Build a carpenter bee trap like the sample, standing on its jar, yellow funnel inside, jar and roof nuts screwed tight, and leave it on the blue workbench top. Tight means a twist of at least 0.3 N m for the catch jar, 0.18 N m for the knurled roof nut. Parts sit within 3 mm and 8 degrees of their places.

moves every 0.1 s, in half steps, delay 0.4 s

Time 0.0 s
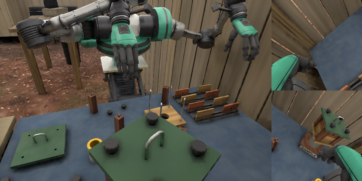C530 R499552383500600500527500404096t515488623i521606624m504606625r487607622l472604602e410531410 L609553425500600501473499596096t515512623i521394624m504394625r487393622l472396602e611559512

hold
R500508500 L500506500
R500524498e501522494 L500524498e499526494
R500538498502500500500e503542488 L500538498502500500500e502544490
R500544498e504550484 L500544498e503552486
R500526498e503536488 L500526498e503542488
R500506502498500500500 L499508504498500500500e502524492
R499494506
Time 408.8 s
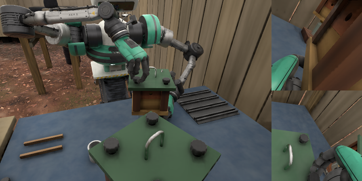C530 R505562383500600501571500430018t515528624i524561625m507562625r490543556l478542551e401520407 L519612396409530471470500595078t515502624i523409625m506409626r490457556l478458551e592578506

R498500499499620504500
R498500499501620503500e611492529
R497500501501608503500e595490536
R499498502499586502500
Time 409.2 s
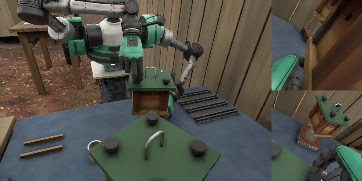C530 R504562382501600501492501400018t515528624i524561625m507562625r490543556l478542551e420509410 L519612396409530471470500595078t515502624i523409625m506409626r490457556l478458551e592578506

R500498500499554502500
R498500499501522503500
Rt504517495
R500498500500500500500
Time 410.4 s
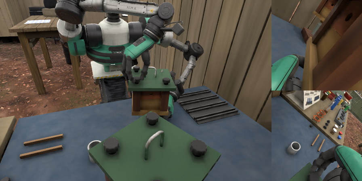C530 R504562382500600500408500460021t516527624i524562625m507563625r490543556l478542551e447509416 L519612396409530471470500595078t515502624i523409625m506409626r490457556l478458551e592578506

R500498500499392497500t500498500i500503500m500503500
R500500500499392497500t500501500i500504500m500503500r500498503l500498504
R500500500500392500500r500498507l500499503e398522483
R500500500500394500500t499501500r500498506l501497504
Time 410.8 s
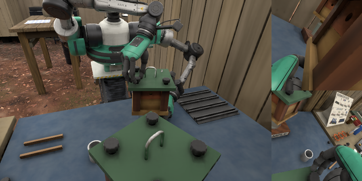C530 R504562382499600500442500419026t516524624i524565625m507565625r490543556l478542551e437505415 L519612396409530471470500595078t515502624i523409625m506409626r490457556l478458551e592578506

R502498501501394498500m500501500r500500502l501499505e413544483
R500500500501392498500r500500502
R501500498501392498500r500500502
R501500498501394498500e465562480
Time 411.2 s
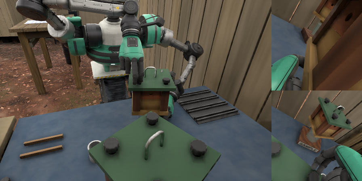C530 R504562382499600500518500402030t516524624i524569625m507569625r490541561l478540554e416506412 L519612396409530471470500595078t515502624i523409625m506409626r490457556l478458551e592578506

R501500496501398498500r500500502l500500501
R501500498501398498500r500500502
R500502500503394499500
R500502500503392499500e557544475
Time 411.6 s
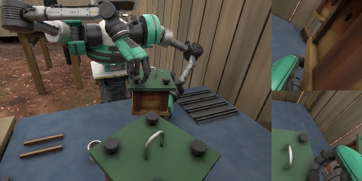C530 R504562382499600499583501444031t515524624i524570625m507570625r490540564l479539559e401517408 L519612396409530471470500595078t515502624i523409625m506409626r490457556l478458551e592578506

R502502501503392499500
R501500503502392501500
R501500504502392501500e608514494
R501500504502402501500
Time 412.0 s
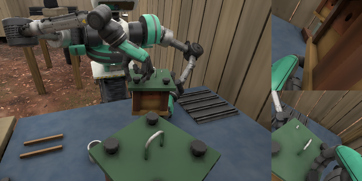C530 R504562382499600499598501517031t515524624i524570625m507570625r490540566l479539560e402529403 L519612396409530471470500595078t515502624i523409625m506409626r490457556l478458551e592578506

R501500504501422503500
R501500503501448503500
R499500502501476503500
hold
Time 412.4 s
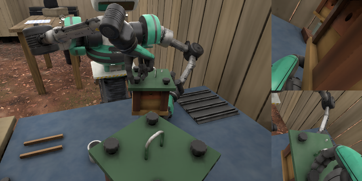C530 R505562382501600499557500582031t515524624i524570625m507570625r490540566l479539560e421534400 L519612396409530471470500595078t515502624i523409625m506409626r490457556l478458551e592578506

hold
hold
Rt500505500i500496500m500496500
hold
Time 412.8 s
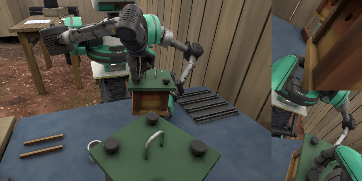C530 R505562382501600500529499596031t515524624i524570625m507570625r490540566l479539560e434535401 L519612396409530471470500595078t515502624i523409625m506409626r490457556l478458551e592578506

Ri500496500m500496500
Rt500504500i500496500m500496500
Rt500499500i500496500m500496500
R499500502500504500500i499501500m500496500
R500500500500524500500t501505499i499499500m500499500e470496496
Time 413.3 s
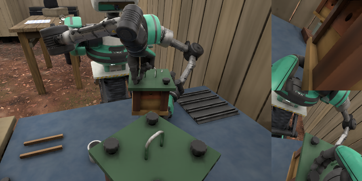C530 R505562383500600500529500596024t515527624i524566625m507566625r490540566l479539560e434535401 L519612396409530471470500595078t515502624i523409625m506409626r490457556l478458551e592578506

R499500497500550500500t501513497i499496499m500498499r500500498l500500498
R499500497500578500500t502518495i499493498m499496498r500500497l501500497
R498500499500596500500t502517495i499491497m499493497e396494497
R498498499501606498500r500500497l501501497
R500498500501608498500m500493497r500500497
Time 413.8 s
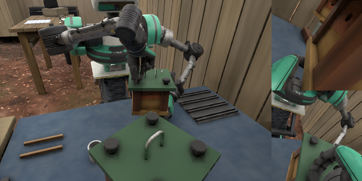C530 R505562383500600500536500593022t515527624i524565625m507563625r490540566l479539560e432534401 L519612396409530471470500595078t515502624i523409625m506409626r490457556l478458551e592578506

R500498500501608498500t504516495l500500498e415466522
R499498502499608497500i498491498r500500497l500500498
R499498502499606497500
R501498503501604498500r500501497l500501498
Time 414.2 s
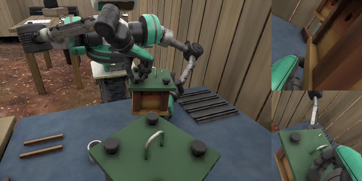C530 R504562382499600500585501552018t514530624i524564625m506563625r490540563l479539557e412533400 L519612396409530471470500595078t515502624i523409625m506409626r490457556l478458551e592578506

R501498503500604500500e510432527
R501498503500606500500
R499500502499608502500r499501499l500501498e558434522
R499500502499608502500
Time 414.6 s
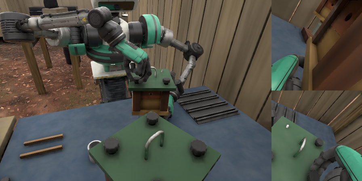C530 R504562382500600500597500476018t514530624i524564625m506562624r490540559l479540554e399524406 L519612396409530471470500595078t515502624i523409625m506409626r490457556l478458551e592578506

R499500502499610502500e592448520
R499500502499610502500r500501499
R499498502499608502500e607474521
R500500500501608503500
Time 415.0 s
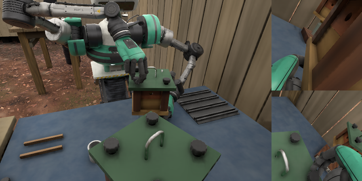C530 R504562382501600501552500415018t514530624i524564625m506562624r490541557l479541552e405511411 L519612396409530471470500595078t515502624i523409625m506409626r490457556l478458551e592578506

R500500500501608503500
R499500502501606503500e596516515
R501500503501592503500 Lt500465498i500519500
R501498503501570503500
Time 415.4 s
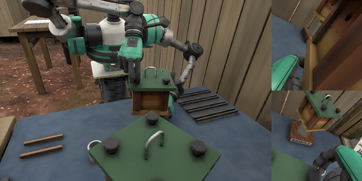C530 R504562383501600500476500403018t514530624i524564626m506562624r490542556l478541551e424503414 L519612396409530471470500595078t515502624i523409625m506409626r490457556l478458551e592578506

R499500502501540503500
R497500501
hold
hold
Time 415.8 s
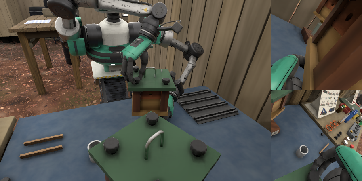C530 R504562383501600499416500445018t514530624i524564626m506562624r490543556l478541551e443505417 L519612396409530471470500595078t515502624i524409625m506409626r490457556l478458551e592578506

R500500500502502501500t504513497i499492498m500495499
R500500500502498501500t501505499i500497499m500498499
R500500500500476500500t500499500i500501500m500501500
R498500499500450500500i500502500e462478500
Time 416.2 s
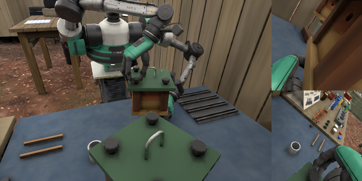C530 R504562383500600499408499461018t514530624i524564626m506562624r490543556l478541551e446507417 L519612396409530471470500595078t515502624i524409625m506409626r490457556l478458551e592578506

R498500499501422498500t500499500i500502500m500502500
R498498499500404500500t500499500i500503500m500503500
R500498500500394500500t499497500i500504500m500504500e409486488
R500498500500392500500t499497499
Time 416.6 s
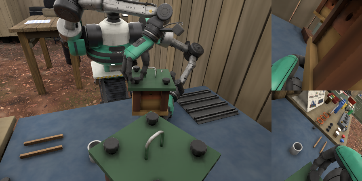C530 R504562383500600500413499450021t514528624i524565626m506563625r490543556l478541551e445507417 L519612396409530471470499595078t515502624i524409625m506409626r490457556l478458551e592578506

R499498502499392497500e398512483
R500498500499392497500t500499500m500502500r500498503l501498502
R502498501501392498500t501500501r500498506l500498505e405540481
R502500501500392500500r500498506
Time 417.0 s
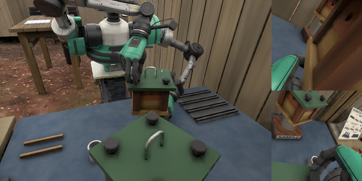C530 R504562382499600500466500406028t514525624i524569626m506567625r490543556l478541551e430503415 L519612396409530471470499595078t515502624i524409625m506409626r490457556l478458551e592578506

R503498499499392497500r500500503e430558481
R501498498501392498500m500501501r500500502l501500502
R501498498501394498500r500500502
R501500498501396498500r500500502l500500502 Lt502465499
